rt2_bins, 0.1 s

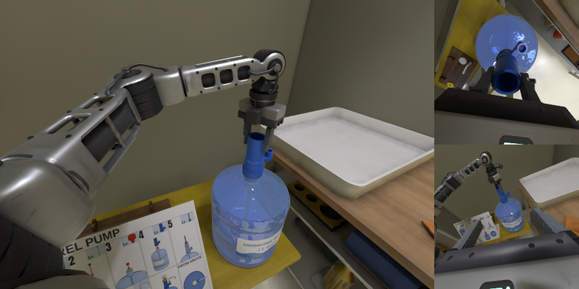R 321 -217 1153, 52 79 -33, 81 -58 -10, 110. L 530 199 1003, 0 0 -100, -12 -99 0, 52. Base. Head 34 32. Camera 113 51 1267, 70 48 -53, 57 -82 0

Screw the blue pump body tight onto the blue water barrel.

0 128 128 128 128 128 128 0 128 128 128 128 128 128 101 128 128 128 128 128
